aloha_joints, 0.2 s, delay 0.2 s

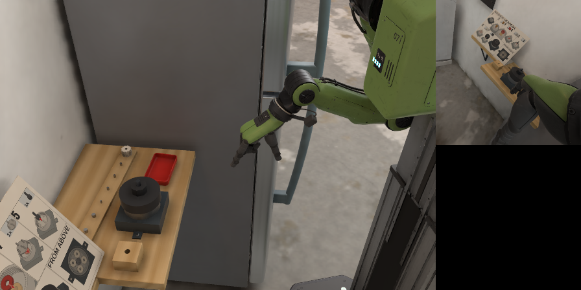R joints -26 0 143 -79 0, 319 -154 181, 0 0 -100, 100 0 0, 72, tips 15 -12 123, 16 105 124, 6 44 74, -10 40 66. Torso joints 901. Camera 570 655 951, -14 -75 -65, -98 19 -1
[-0.456, -0.003, 2.489, -1.387, -0.003, 0.75, 0.015, -0.012, 0.123, 0.016, 0.105, 0.124, 0.006, 0.044, 0.074, -0.010, 0.040, 0.066, 0.901]

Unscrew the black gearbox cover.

[-0.453, -0.003, 2.495, -1.397, -0.002, 0.75, 0.015, -0.012, 0.123, 0.016, 0.106, 0.124, 0.006, 0.044, 0.074, -0.010, 0.040, 0.066, 0.891]
